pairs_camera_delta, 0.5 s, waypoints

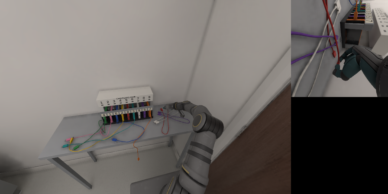R 199 101 889, 5 15 99, -100 -5 6, 4, tips 15 27 90, 15 48 92, 5 38 53. Base. Camera 1503, 0 -81 -59

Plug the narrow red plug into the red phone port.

position x=-14 y=-16 z=-40 rotation rx=+1.8 ry=+6.0 rz=-8.2 grip=-4 thumb thumb_x=+1 thumb_y=+9 thumb_z=-3 index index_x=+1 index_y=-8 index_z=-4 middle middle_x=+0 middle_y=+0 middle_z=+0 | base forward=+0 left=+0 turn_left=+0.0
